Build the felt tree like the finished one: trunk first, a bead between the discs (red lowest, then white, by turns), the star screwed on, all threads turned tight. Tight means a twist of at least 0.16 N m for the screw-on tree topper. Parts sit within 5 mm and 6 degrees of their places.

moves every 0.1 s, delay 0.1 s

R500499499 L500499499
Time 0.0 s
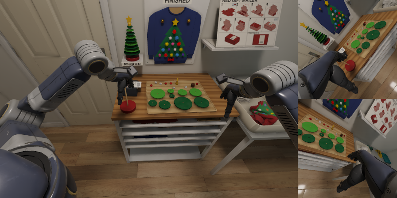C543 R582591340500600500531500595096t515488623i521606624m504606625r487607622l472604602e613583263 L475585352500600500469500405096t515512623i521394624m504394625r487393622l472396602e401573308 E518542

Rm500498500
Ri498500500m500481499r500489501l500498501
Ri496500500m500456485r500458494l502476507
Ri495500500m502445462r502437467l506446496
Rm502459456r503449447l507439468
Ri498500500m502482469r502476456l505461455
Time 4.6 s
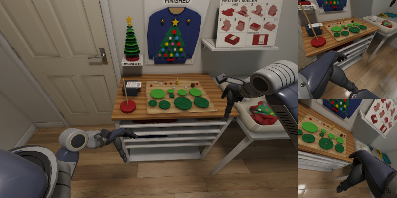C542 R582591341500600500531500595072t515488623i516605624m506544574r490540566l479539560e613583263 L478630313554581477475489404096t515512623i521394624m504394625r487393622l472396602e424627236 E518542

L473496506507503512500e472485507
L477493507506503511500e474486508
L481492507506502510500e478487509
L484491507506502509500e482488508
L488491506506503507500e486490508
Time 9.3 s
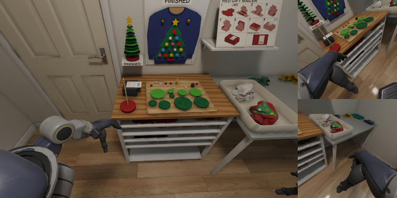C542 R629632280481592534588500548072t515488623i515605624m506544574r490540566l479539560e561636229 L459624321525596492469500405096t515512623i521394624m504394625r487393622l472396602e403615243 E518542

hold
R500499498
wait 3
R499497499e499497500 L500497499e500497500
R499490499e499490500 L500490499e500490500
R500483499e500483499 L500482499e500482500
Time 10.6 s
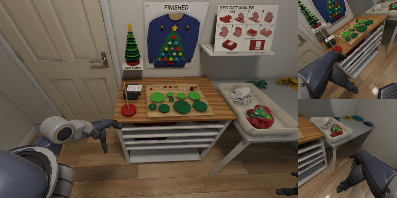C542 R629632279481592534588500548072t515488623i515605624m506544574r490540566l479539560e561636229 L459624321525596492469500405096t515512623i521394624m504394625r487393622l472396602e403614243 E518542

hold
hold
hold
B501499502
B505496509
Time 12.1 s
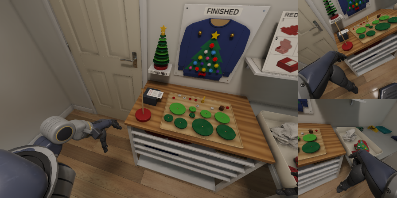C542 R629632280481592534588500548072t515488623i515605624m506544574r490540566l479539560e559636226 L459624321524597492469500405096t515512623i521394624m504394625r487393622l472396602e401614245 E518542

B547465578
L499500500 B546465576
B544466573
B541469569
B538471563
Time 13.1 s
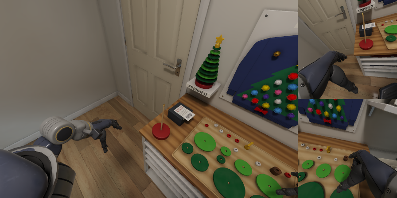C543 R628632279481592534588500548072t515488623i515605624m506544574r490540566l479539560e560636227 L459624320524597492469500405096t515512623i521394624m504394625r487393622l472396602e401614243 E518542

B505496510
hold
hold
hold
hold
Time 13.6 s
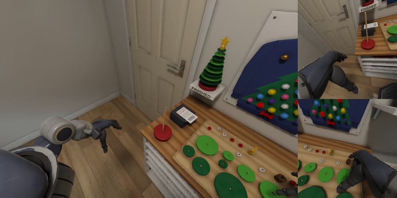C542 R629631279481592534588500548072t515488623i515605624m506544574r490540566l479539560e562636229 L460624321525597492469500405096t515512623i521394624m504394625r487393622l472396602e403614243 E518542

hold
hold
hold
hold
E496501
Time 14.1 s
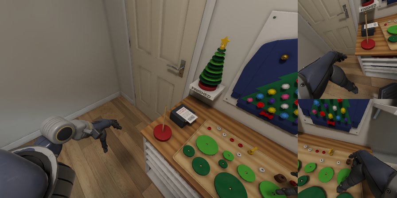C542 R629632279481592534588500548072t515488623i515605624m506544574r490540566l479539560e561636229 L459624321524597492469500405096t515512623i521394624m504394625r487393622l472396602e403614243 E518542

E477504
E446510
E413517
E391521
E385522
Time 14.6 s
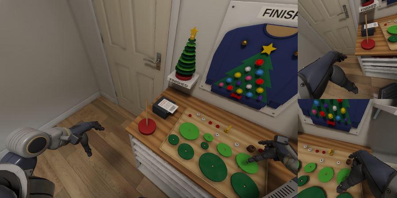C545 R612631310473592529573500568072t515488623i515605624m506544574r490540566l479539560e559635245 L438623308526597498493500400096t515512623i521394624m504394625r487393622l472396602e402613219 E504545

E398520
E427514
hold
hold
hold
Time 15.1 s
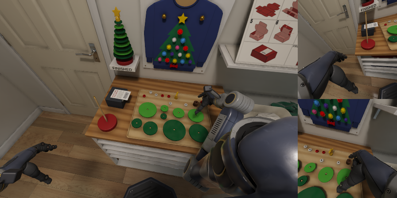C550 R567629351463592514537500593072t515488623i515605624m506544574r490540566l479539560e547633270 L410621275524597509536500407096t515512623i521394624m504394625r487393622l472396602e416612179 E479550

hold
hold
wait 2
R503503505500496500500t500508501i500492501
R506508511500492500500t500512501i500489501
R508511515500489500500t500512501i500487501
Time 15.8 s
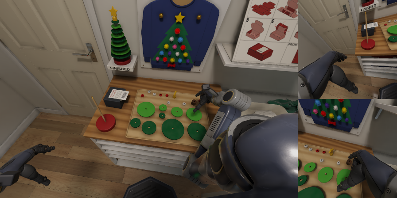C550 R566630354463592512532500595065t515492624i516600625m506544574r490540566l479539560e547633271 L409621274524597509537500407096t515512623i521394624m504394625r487393622l472396602e416612179 E478550

R509513518500487500500t500513500i500487500
R510513519501485500500t500513500i500486500
R510513519501485500500t500512500i500489500
R509513519500486500500t500511500i500489500m500500499r500501499l500500499
R509513519500486500500t500502500i500498500m501500500r500501500
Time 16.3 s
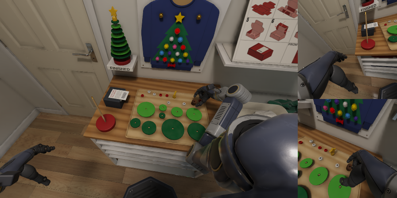C550 R571637364461592502506500600035t515512624i516580625m506544574r490540566l479539560e552630282 L409621274524597509537500407096t515512623i521394624m504394625r487393622l472396602e416612178 E478550

R509513519501486500500t500506499i500492499
R509513519501486500500t500499500i500502500m500500501
R508511515500489499500
R506508511500492499500
R503504505501496500500t500499500
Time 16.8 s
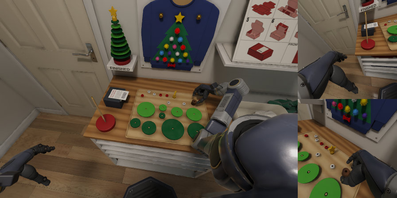C550 R575644373462592492481501598031t515515624i516578625m506544575r490541566l479539559e559624294 L409621274524597509537500407096t515512623i521394624m504394625r487393622l472396602e416612178 E478550

R501500501501499500500
hold
hold
hold
R500504499
R500509500
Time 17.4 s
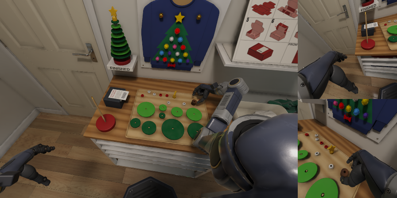C550 R576645374462592492479500598032t515514624i516579625m506544575r490541566l479539559e561623295 L409621274524597509537500407096t515512623i521394624m504394625r487393622l472396602e416612178 E478550

R501510501
R501509501
R501511500
R500512499
R500512498
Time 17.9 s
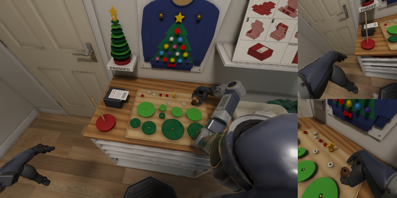C550 R576651375462592492479500598032t515514624i516579625m506544575r490541566l479539559e560623295 L409621274524597509537500407096t515512623i521394624m504394625r487393622l472396602e416612178 E478550

R500510499
hold
R500501499
hold
hold
R500500499t500505500i500496500
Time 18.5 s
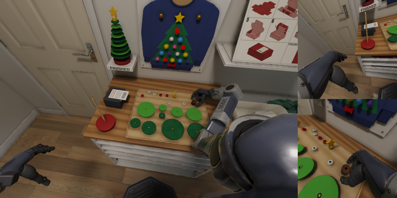C550 R576655375462592492479500598032t515514624i516579625m506544575r490541566l479539559e560624294 L409621274524597509537500407096t515512623i521394624m504394625r487393622l472396602e416612178 E478550

hold
Rt500505500i500495500
Rt500504500i500495500
Rt500504500
Rt500504500i500496500
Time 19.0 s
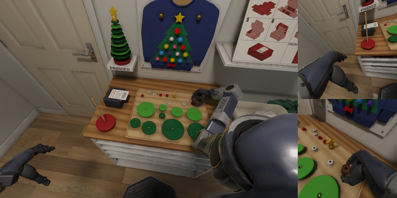C550 R576655375462592492479500598023t515520624i516572625m506544575r490541566l479539559e560624294 L409621274524597509537500407096t515512623i521394624m504394625r487393622l472396602e416612178 E478550

Rt500504500i500496500
Rt499504500i499496500
Rt499504500i499496500
Rt500504500i500495500
R501495499t500501500i500498500
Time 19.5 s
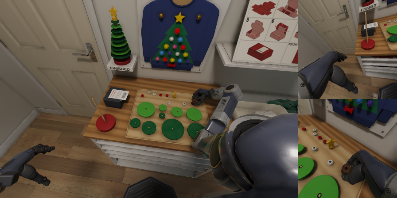C550 R576655375462592492479500598016t515525625i515568626m506544575r490541566l479539559e560624294 L409621274524597509537500407096t515512623i521394624m504394625r487393622l472396602e416612178 E478550

R500489499t501505499i501494499m500500499r500500499
R497474499t501511497i501490497m500500497r500500497l500500498
R491461497t502513496i502487496l501500497
R483456494500499500500t501512497m500500497r500500497
R474458492t501514497i502487497m500500497r500500497l501501497
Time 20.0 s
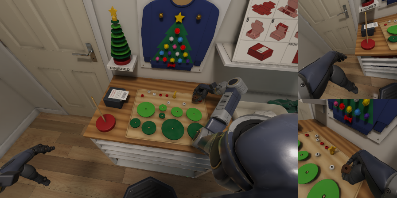C550 R574642374462592492479500598013t515526624i515566625m506544572r490541563l479539557e560623295 L409621274524597509537500407096t515512623i521394624m504394625r487393622l472396602e416612178 E478550

R464465490500498500500m500500497r500500497
R457474488500496501500m500500497r500500497l500500498
R454479487500496501500t501513497m500500497r500500497l500500498
R453482486499497500500
R452483487499497500500m500500497r500501497l500501498
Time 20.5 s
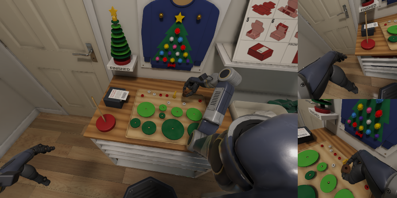C550 R549625368463592490474500596013t515527624i516566626m506544567r490540559l479540553e553626293 L409621274524597509537500407096t515512623i521394624m504394625r487393622l472396602e416612178 E478550

R452483487500497501500
R453483487500497501500m500500497
R453483486500496501500
R452483486500496500500m500501498r499501499l500501499
R453483487500497500500
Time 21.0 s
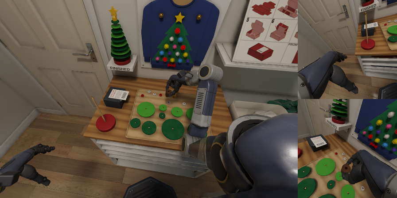C550 R525617361463592488468500595013t515527624i516566626m506544564r490541557l479540552e547627292 L410621274524597509537500407096t515512623i521394624m504394625r487393622l472396602e416612178 E478550

R453483487500497501500
R453483487500497501500
R453483487500497500500
R453483486500497500500
R453483486500497501500
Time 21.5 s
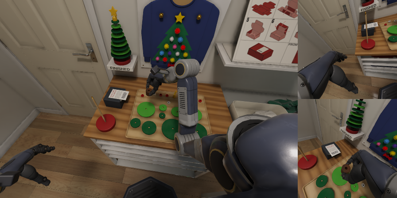C550 R498608354464592486463500593014t515527624i516566626m506545563r490542556l478541551e541625295 L410621274524597509537500407096t515512623i521394624m504394625r487393622l472396602e416612178 E478550

R453483487500497501500
R453483487500496500500
R453483487500496500500
R453483487500497501500
R453484486500498501500
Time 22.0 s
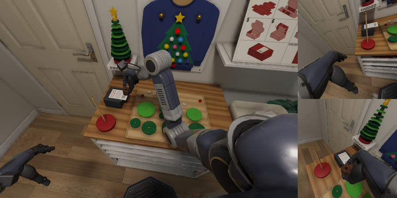C550 R472599347465592483457500590014t515527624i516566626m506545563r490542556l478541551e530619302 L410621274524597509537500407096t515512623i521394624m504394625r487393622l472396602e417612178 E478550

R453485486500498500500
R455487487501498500500
R465491490
R476495492500500501500e490492503
R489498496
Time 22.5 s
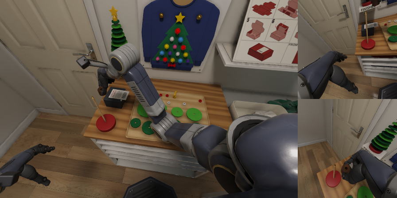C550 R449593341466592482454500589014t515527624i516566626m506545563r490542556l478541551e517611306 L410621274524597509537500407096t515512623i521394624m504394625r487393622l472396602e417612178 E478550

R498499499
hold
hold
hold
R502499499
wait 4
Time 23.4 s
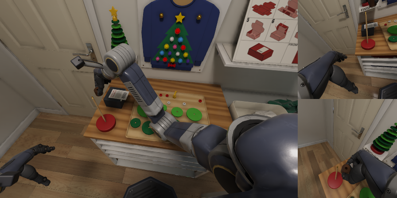C550 R446592340465592482454500589014t515527624i516566626m506545563r490542556l478541551e516610307 L410621274524597509537500407096t515512623i521394624m504394625r487393622l472396602e417612178 E478550

hold
R494501498
R487501496
R483501495
R484502495
R490503497
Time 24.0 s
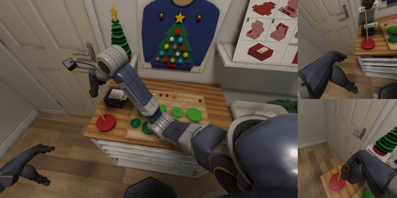C550 R439594338465592482454500589014t515527624i516566626m506545563r490542556l478541551e513609306 L410621274524597509537500407096t515512623i521394624m504394625r487393622l472396602e417612178 E478550

R495503498
R499505499
R501506499
hold
hold
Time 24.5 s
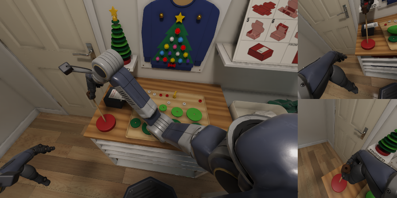C550 R438596338465592482454500589014t515527624i516566626m506545563r490542556l478541551e513610305 L410621274524597509537500407096t515512623i521394624m504394625r487393622l472396602e417612178 E478550

R502500500
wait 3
R502499499
hold
R502499499
hold
hold
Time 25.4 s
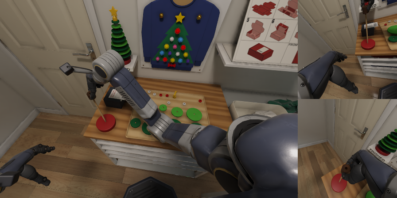C550 R438596338465592482454500589014t515527624i516566626m506545563r490542556l478541551e513610305 L410621274524597509537500407096t515512623i521394624m504394625r487393622l472396602e417612178 E478550

R501502500
R501504500
R502505500
R502505500
R501503499
R501503499
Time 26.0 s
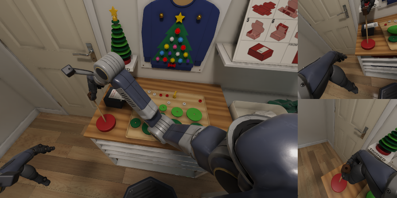C550 R438598338465592482454500589014t515527624i516566626m506545563r490542556l478541551e514611304 L410621274524597509537500407096t515512623i521394624m504394625r487393622l472396602e417612178 E478550

hold
hold
R501500499
R500497499
hold
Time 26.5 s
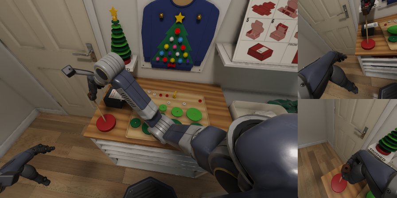C550 R438598338465592482454500589014t515527624i516566626m506545563r490542556l478541551e514611304 L410621274524597509537500407096t515512623i521394624m504394625r487393622l472396602e417612178 E478550

hold
R501501499
R502504499
hold
hold
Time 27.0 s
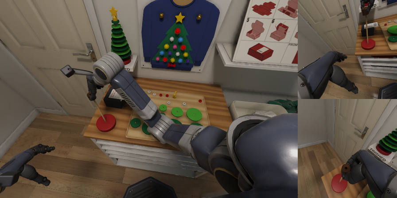C550 R437598338465592482454500589014t516527624i516566626m506545563r490542556l478541551e514611304 L410621274524597509537500407096t515512623i521394624m504394625r487393622l472396602e417612178 E478550

R501500500
hold
R501501499
R501511499
R501524500
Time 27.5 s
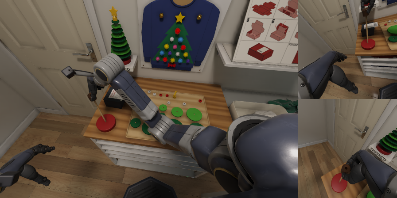C550 R438599338465592482454500589014t515527624i516566626m506545563r490542556l478541551e514612304 L410621274524597509537500407096t515512623i521394624m504394625r487393622l472396602e417612178 E478550

R502536500
R502544499
R501547499
R501547500
R501547499
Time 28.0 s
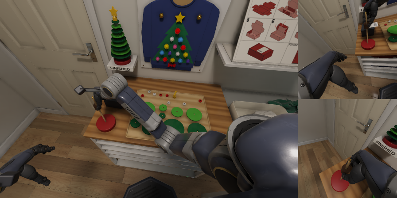C550 R438619338465592482454500589014t515527624i516566626m506545563r490542556l478541551e522621295 L410621274524597509537500407096t515512623i521394624m504394625r487393622l472396602e417612178 E478550

R501547499
R502546500
R502542500
R501532500
R501521499
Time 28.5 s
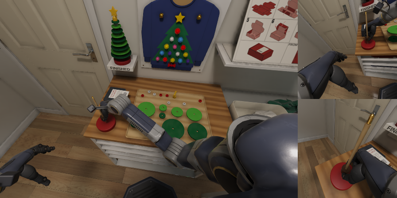C550 R438645338465592482454500589014t515527624i516566626m506545563r490542556l478541551e530628285 L410621274524597509537500407096t515512623i521394624m504394625r487393622l472396602e417612178 E478550

R501510499
hold
hold
R501499500t501510498i501490497r500501500
R501498500t500503499i500496499
